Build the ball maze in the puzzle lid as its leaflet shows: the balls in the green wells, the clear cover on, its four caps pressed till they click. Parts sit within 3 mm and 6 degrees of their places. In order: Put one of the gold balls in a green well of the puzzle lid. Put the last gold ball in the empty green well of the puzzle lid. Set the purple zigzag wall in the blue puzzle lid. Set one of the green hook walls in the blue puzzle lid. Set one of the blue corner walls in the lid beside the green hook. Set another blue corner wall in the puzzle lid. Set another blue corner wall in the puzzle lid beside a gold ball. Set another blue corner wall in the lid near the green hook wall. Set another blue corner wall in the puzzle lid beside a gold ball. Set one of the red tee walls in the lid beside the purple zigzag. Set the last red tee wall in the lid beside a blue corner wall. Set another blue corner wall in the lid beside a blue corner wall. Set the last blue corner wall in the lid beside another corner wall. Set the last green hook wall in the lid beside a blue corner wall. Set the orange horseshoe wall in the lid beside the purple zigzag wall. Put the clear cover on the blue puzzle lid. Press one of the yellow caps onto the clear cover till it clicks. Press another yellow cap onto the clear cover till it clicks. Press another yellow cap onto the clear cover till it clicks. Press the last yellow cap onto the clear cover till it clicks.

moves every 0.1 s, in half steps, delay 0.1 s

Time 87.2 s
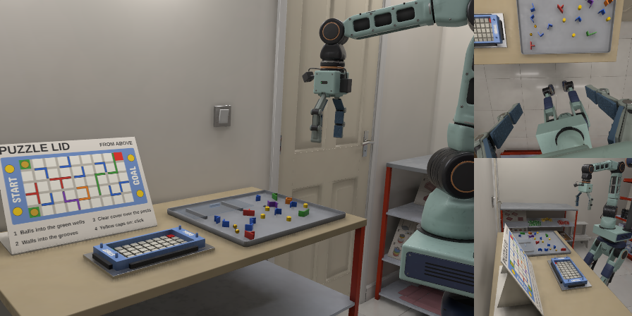C510 R560541554500600499556501583138e637462512

hold
R500502500
Re498490501
Re497478500
Re496470501
Re494466500
Re494464500
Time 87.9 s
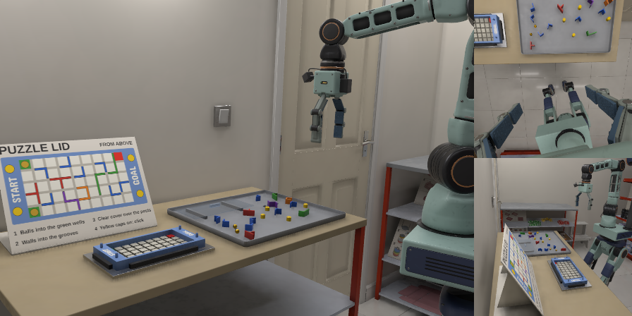C510 R560541554500600499557501583138e636458512

Re493466501
R500500500e494470502
R500498500e496476501
Re497484500
hold
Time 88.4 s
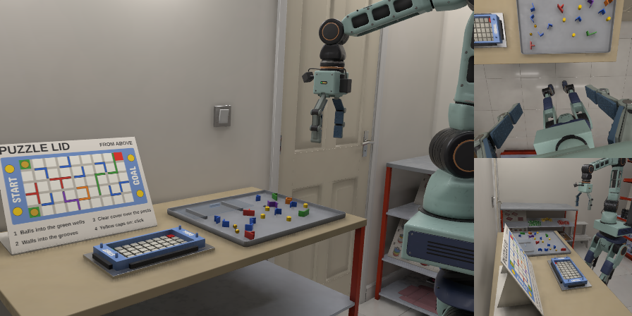C510 R560541554500600499556501583138e634449512

hold
hold
B506501494
B519504480
B534507464
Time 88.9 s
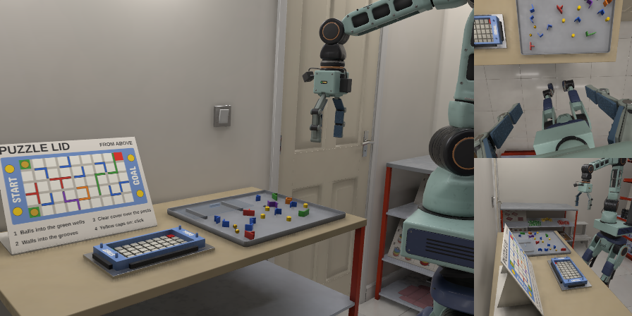C510 R560541555499600500558501582138e634449513

B546508452
B553509446
B552509447
B544508454
B532505466
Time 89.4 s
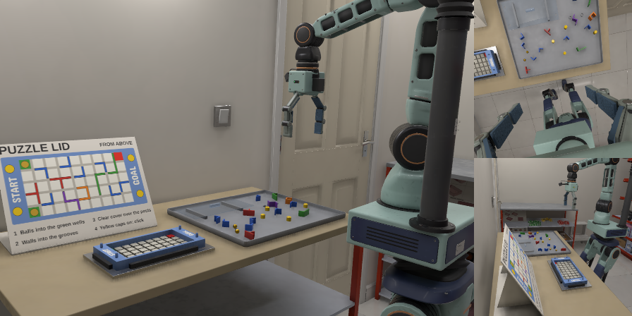C510 R547541580500600499572501570138e613449523

B515502483
hold
hold
hold
hold
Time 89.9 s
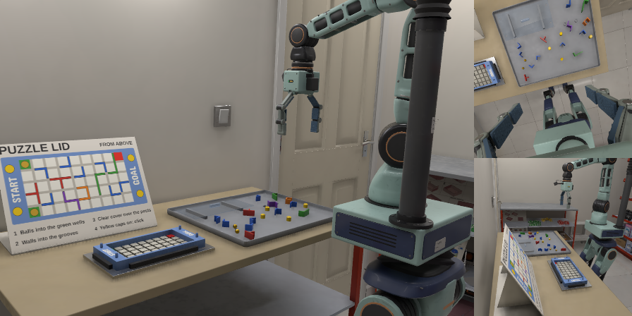C510 R545541586499600499575501567138e607449528

hold
hold
R487516498500500500460
R473536496500500500460
R454560495500500500460
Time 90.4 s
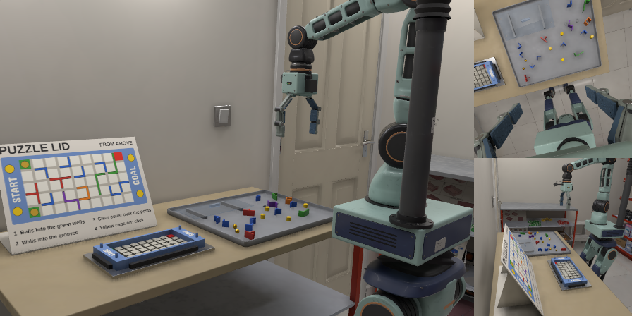C510 R543543586499600500575501567136e606449528

R438580492500500500460
R428594490500502500460
R422600488501502502460
R422600488501500502460
R422600488501500502460
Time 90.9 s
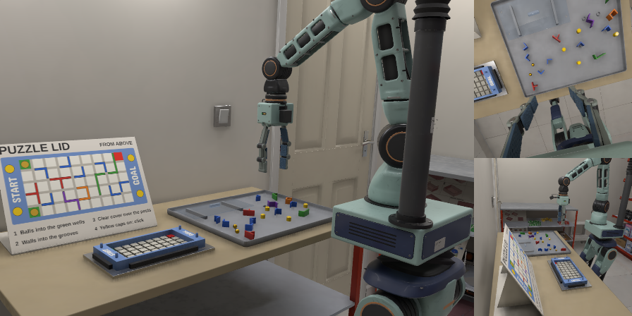C510 R525567583501600499575500566070e584450534

R420602489503502503463
R423600489
R434590490
R445580491501500502500
R461562494
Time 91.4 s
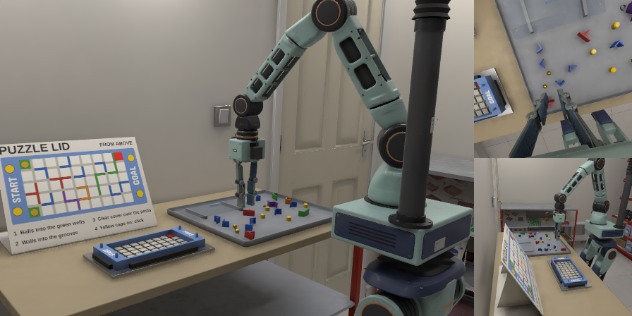C510 R506593580501600500576500565026e556460540

R476546497
R487530498
R494520500
R498512501
R500506500
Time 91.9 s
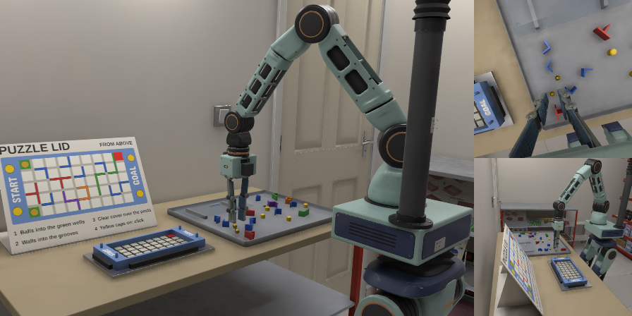C510 R501603580501600500576500565026e547467543

hold
R500500500
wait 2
R499510498
R497518497
R496526498
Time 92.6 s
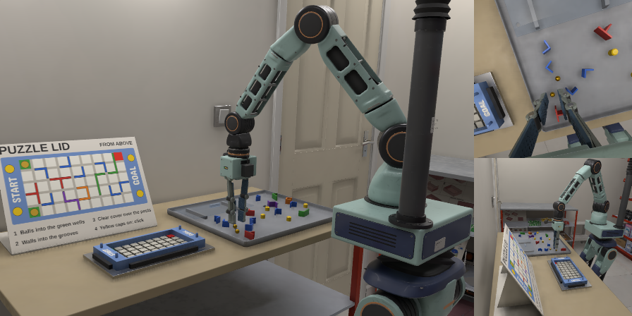C510 R501604580500600500576500565026e546468543

R496526498
R499524498
R500518500e489510499
R500512500e492506496
R500506500
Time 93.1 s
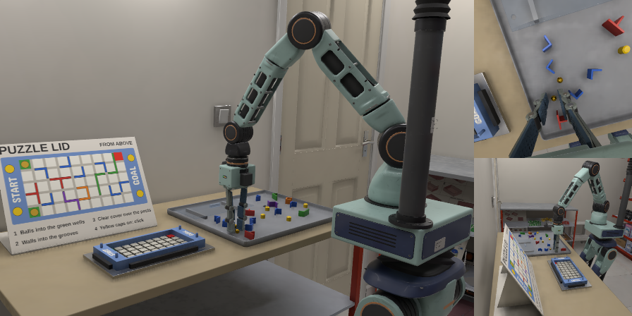C510 R501610579500600500576500565026e542471545

hold
hold
R500500500500500500484
hold
hold
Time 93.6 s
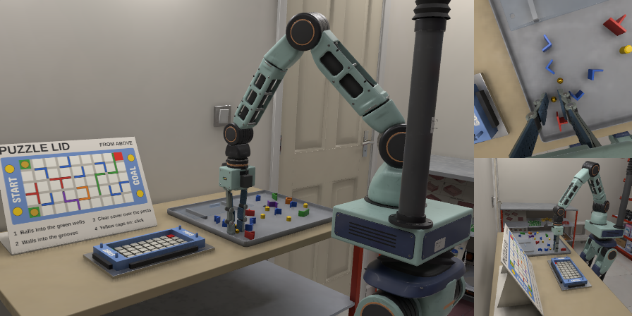C510 R501611579500600500576500565023e541472545

hold
hold
hold
R500478500
R497456497
R488438486497500503500
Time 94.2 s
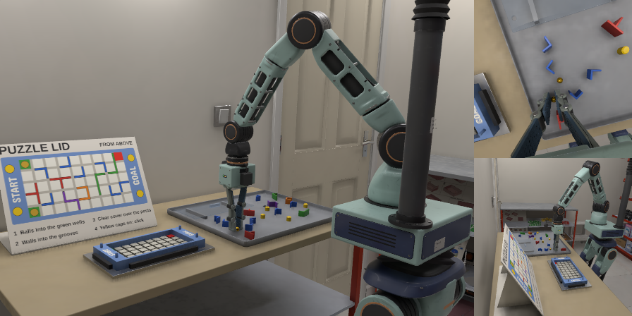C510 R501608579500600500576500565013e542471544

R472432474494500505500
R450448453491500511500
R430470433489500512500
R415488415486500514500
R407498408486498517500
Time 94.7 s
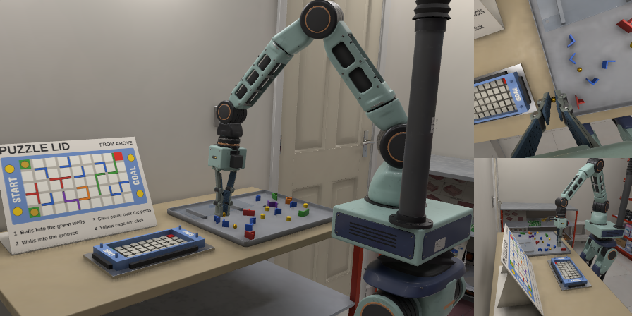C510 R488595567492599493576510564013e549465540

R403502404486498520500
R403502404484500519500
R402500405484500519500
R400500404484500519500e468524490
R400500404486500520500
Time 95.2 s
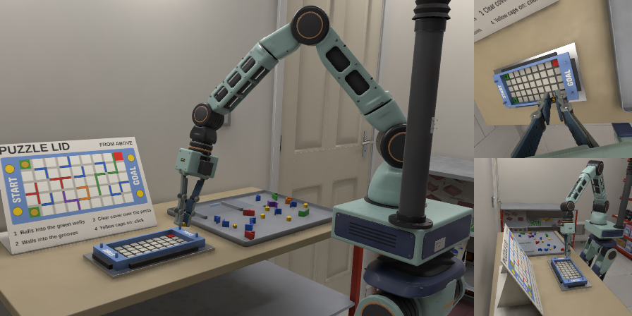C510 R462595541477595480572531562013e542470538

R404502405486498520500
R413504416486498517500
R424506425487500516500
R444514446492500512500
R461520463
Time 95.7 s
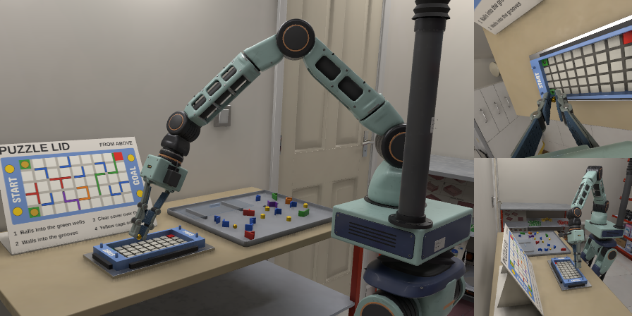C510 R439596518464588468566548558013e533478536

R479522481498500504500
R492518494
R497512500
R498508501
R500506500
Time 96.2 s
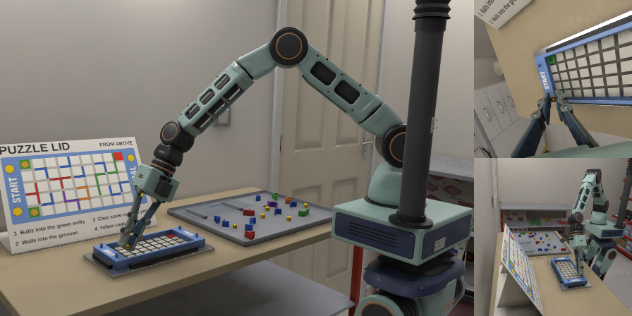C510 R435600514462587467565550558013e528483535

R500504500
hold
hold
R503506500
R504512499
R504516499
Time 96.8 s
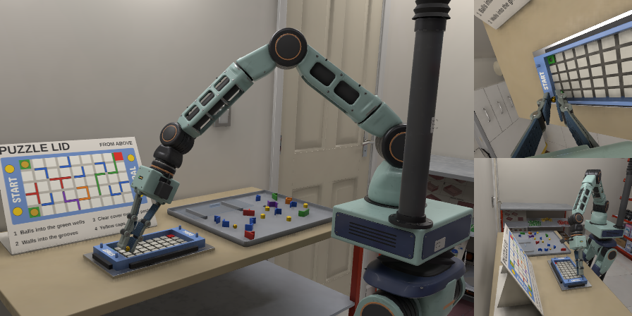C510 R435602514462587467565550558013e528484536

R503516500
R503514500
R502512499
hold
R500504500
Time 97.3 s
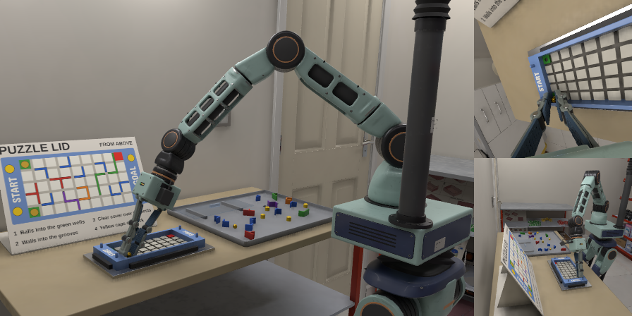C510 R436606514462587467565550558013e527486537

hold
hold
R500502500500500500510
R500502500500500500505
hold
hold
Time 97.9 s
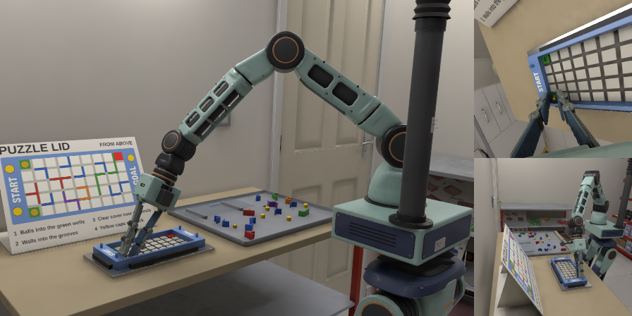C510 R436606514462586467565550557019e527486537

hold
hold
R500484500
R504466505
R518458521503500497500
R539466543505500493508
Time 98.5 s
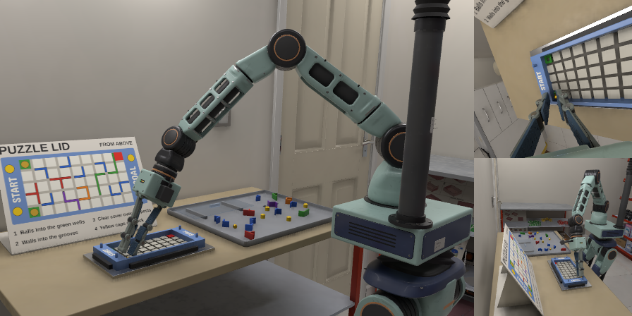C510 R436602514462587467565550558018e528484537

R560480567508502491500
R580492592511502485500
R589496603513500484500
R591498604514500483500e529472504
R591500604514500480500e526478499
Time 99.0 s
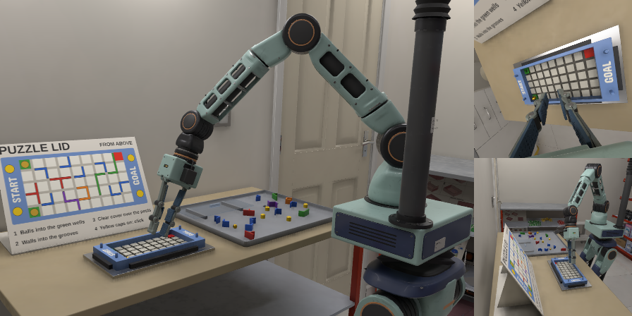C510 R454597534470592475569539561026e538474539

R592500603514500480500e524482503
R593502607516502481500
R592502606516502481500
R592500606516500481500
R592500603514500480500
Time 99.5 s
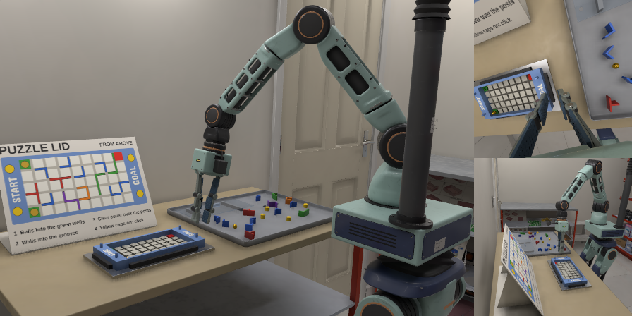C510 R478597562485598488575519564026e545468541

R584504597514500483500
R572510583511500485500
R553520563509500489500
R535528541506500492500
R517528520
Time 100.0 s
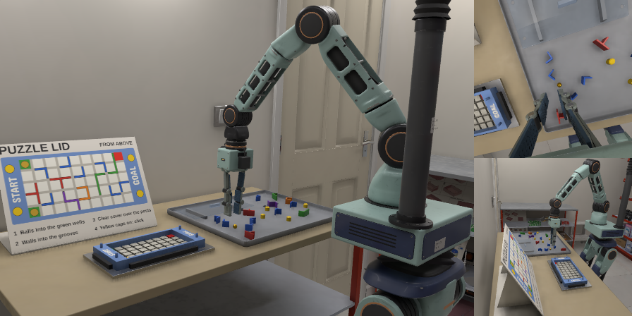C510 R499600586498600498576503565026e547468546

R506522508
R501512502
R500508500
hold
hold
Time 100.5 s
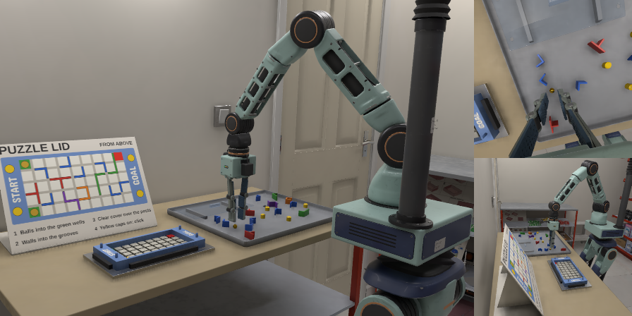C510 R501605588500600500576500565026e545470548

hold
R500506500
R499514498
R499520498
R500522500
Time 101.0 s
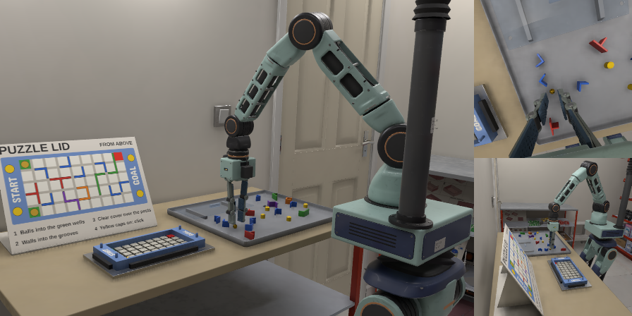C510 R501607588500600500576500565026e544471548

R500518500
R500514500
R497508500
R500506500
R500502500
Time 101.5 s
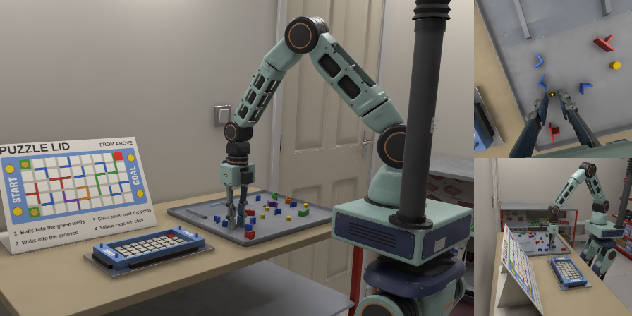C510 R501611588500600500576500565026e542473550

hold
R500500500500500500484
hold
hold
hold
hold
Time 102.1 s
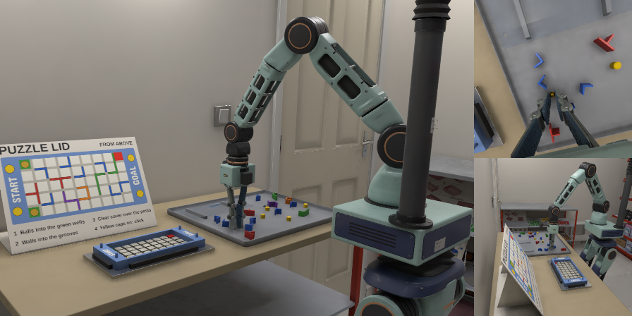C510 R501611588500600500576500565013e541473550

hold
R500480500
R499458498
R491440492498500501500
R477436482495500504500
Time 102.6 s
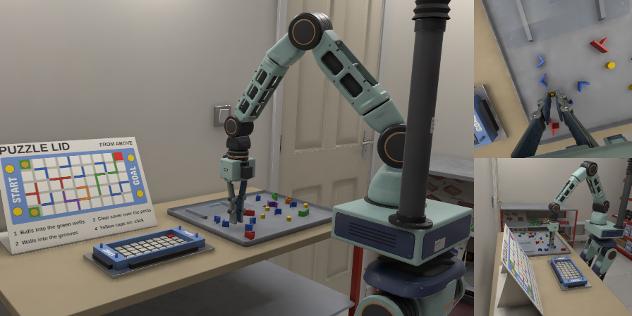C510 R501605588500600500576500565013e544471549

R454446468494500508500
R436466452491500511500e500494484
R415484436489500512500
R401496426486500514500
R396502423487500516500
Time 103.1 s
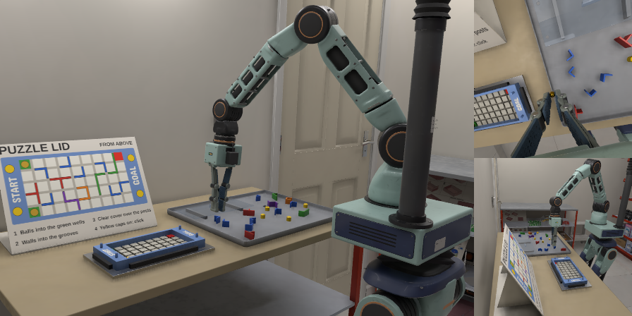C510 R484595575491599492575512565013e546468544

R395502422487498519500
R396500420486498517500
R397500422486500517500
R396500423486500517500
R393500420487500519500
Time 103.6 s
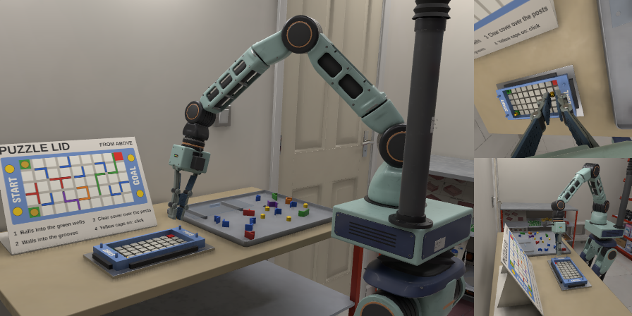C510 R456595554478595480572530563013e538474543

R397502422489500517500
R397502422489500517500
R409504433487500516500e465542490
R424508444489500515500e467542492
R444516461e473536496
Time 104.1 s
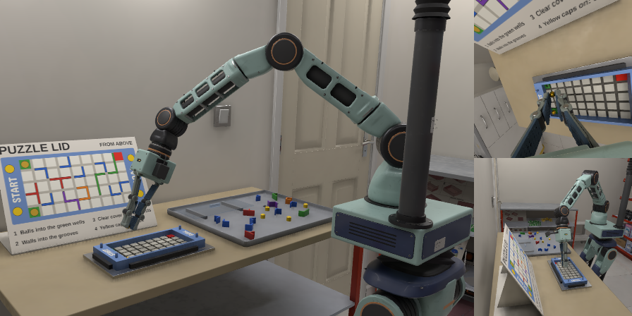C510 R430595534466589469567546559013e528485541

R462522474497500505500e480530498
R481522487498500504500
R495518497
R498510501
R500506503
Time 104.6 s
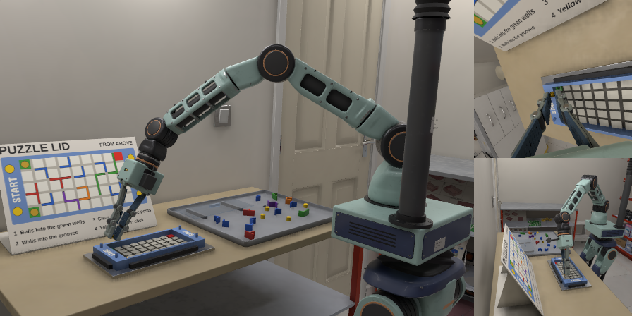C510 R423600529462587467565550557013e523493540

R500506500
hold
R500502500
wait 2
R500506500
R502512499
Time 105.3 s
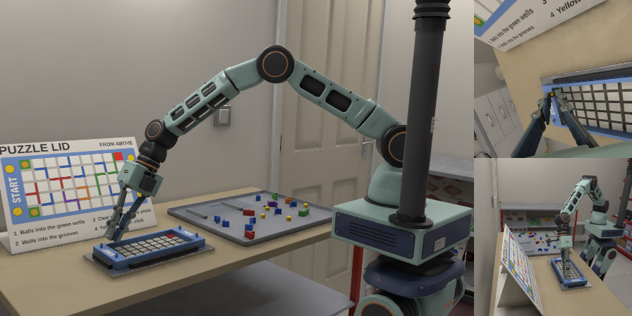C510 R423601529462587467565550557013e522493540

R502516499
R500518500
R500514500
R500510500
R500506500
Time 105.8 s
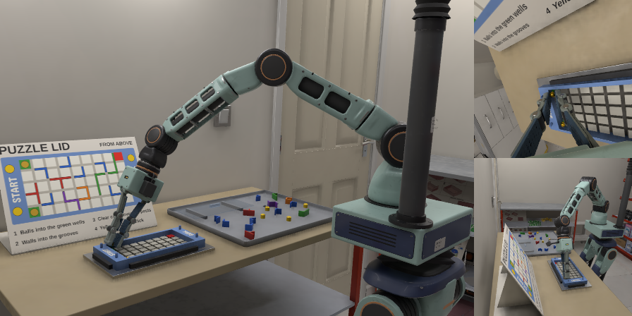C510 R423605529462587467565550557013e521495541

R500504500
R500502500
hold
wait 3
R502500499
hold
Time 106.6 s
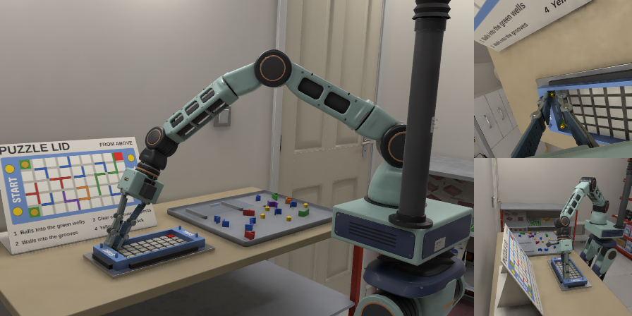C510 R423606529462587467565550557013e521496541

hold
hold
R500500500500500500510
R500500500500500500505
hold
